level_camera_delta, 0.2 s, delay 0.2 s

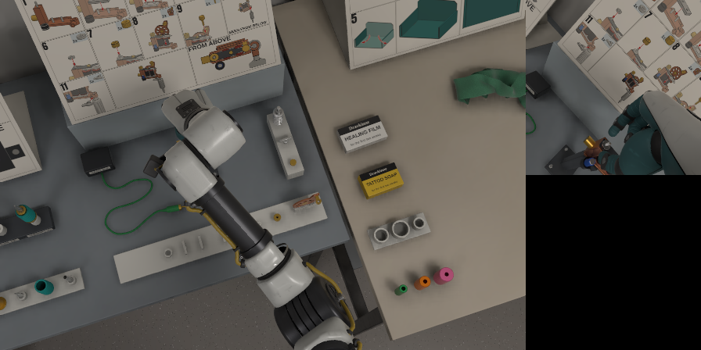R -139 1108 420, 0 100 0, -54 0 84, 11, tips 15 29 125, 15 65 125, 7 43 69, -10 40 62, -21 39 56. Base. Camera 1327, 0 96 29, 100 0 0

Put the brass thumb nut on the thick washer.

R526475489500487500504t500497500i500502501m499500503r500499503l500500503 B500500500
